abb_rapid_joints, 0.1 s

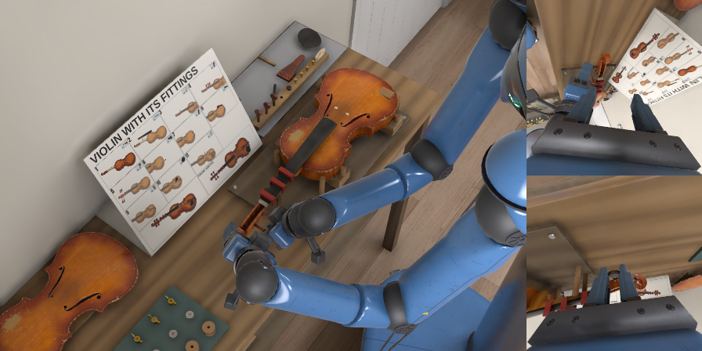R joints -46 18 88 -30 -92 66, 509 69 909, 49 -22 -84, 41 91 1, 20. L joints 18 16 111 54 -109 -101, 536 181 1062, 30 -71 -64, 84 -12 53, 63. Torso joints 720. Base. Camera 309 904 2378, 14 -55 -82, -98 -22 -2
T_ROB_R: MoveAbsJ [-46.3,17.6,87.7,-30.5,-92.5,65.9], vmax, fine, tool0;
T_ROB_R: g_MoveTo 20.5;
T_ROB_L: MoveAbsJ [17.6,15.5,111.3,54.4,-109.0,-100.9], vmax, fine, tool0;
T_ROB_L: g_MoveTo 62.5;
Set_torso [719.5];
Set_base [0.0,0.0,0.0];

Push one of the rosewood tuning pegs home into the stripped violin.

T_ROB_R: MoveAbsJ [-44.9,18.2,86.8,-30.1,-91.6,64.9], vmax, fine, tool0;
T_ROB_R: g_MoveTo 0.0;
Set_base [0.0,-0.1,0.0];
